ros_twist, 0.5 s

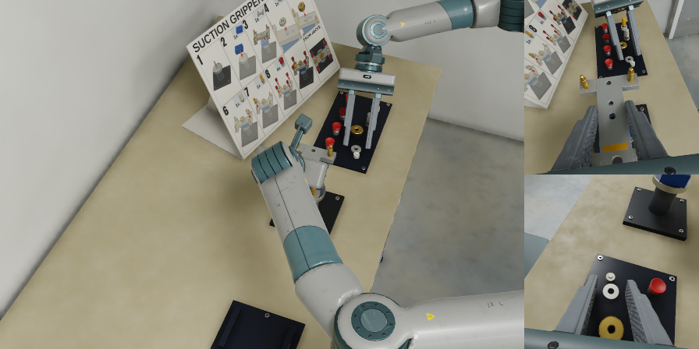R 621 -217 890, -12 69 -72, 99 16 0, 40. L 682 9 1013, 0 -71 -71, -100 0 0, 40. Base. Camera 428 942 2062, 23 -63 -75, -94 -35 1

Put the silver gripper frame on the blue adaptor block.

right_twist: {linear: {x: 0.000, y: 0.000, z: 0.000}, angular: {x: 0.00, y: 0.00, z: 0.00}}
right_gripper: {position: 0.040}
left_twist: {linear: {x: -0.017, y: -0.014, z: -0.001}, angular: {x: 0.00, y: 0.00, z: 0.00}}
left_gripper: {position: 0.029}
cmd_vel: {linear: {x: 0.000, y: 0.000}, angular: {z: 0.000}}
